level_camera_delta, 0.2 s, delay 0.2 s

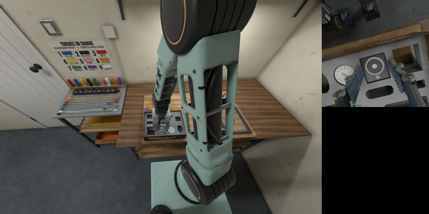R 2 631 328, 0 100 0, -100 0 -6, 58. Base. Camera 724, 0 78 63, 100 0 0

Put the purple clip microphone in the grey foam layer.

R500490500500500500508 B500500500
